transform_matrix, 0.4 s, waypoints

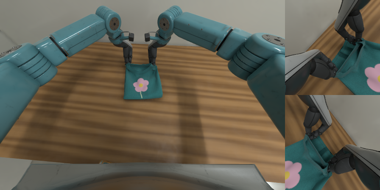R 615 -53 67, -36 0 -93, 90 28 -35, 0, tips 16 40 125, 22 53 126, 3 50 124. L 618 78 66, -36 0 -93, -90 27 35, 0, tips 13 -42 124, 22 -50 125, 3 -53 125. Base. Head 0 58. Camera 171 0 464, 53 0 -85, 0 -100 0
right matrix: -0.261 0.896 -0.360 0.615 0.960 0.280 -0.001 -0.053 0.100 -0.346 -0.933 0.067; gripper: 0.000; thumb: 0.016 0.040 0.125; index: 0.022 0.053 0.126; middle: 0.003 0.050 0.124
left matrix: -0.254 -0.897 -0.362 0.618 -0.962 0.272 0.001 0.078 0.098 0.348 -0.932 0.066; gripper: 0.000; thumb: 0.013 -0.042 0.124; index: 0.022 -0.050 0.125; middle: 0.003 -0.053 0.125
base: 0.000 0.000 0.000
head: 0.001 1.014

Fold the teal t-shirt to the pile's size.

right matrix: -0.255 0.874 -0.414 0.626 0.960 0.280 0.000 -0.053 0.116 -0.398 -0.910 0.054; thumb: 0.020 0.078 0.105; index: 0.019 0.027 0.113; middle: 0.005 0.039 0.119
left matrix: -0.247 -0.875 -0.416 0.629 -0.962 0.272 0.000 0.079 0.113 0.401 -0.909 0.052; thumb: 0.020 -0.076 0.106; index: 0.019 -0.028 0.114; middle: 0.005 -0.042 0.119
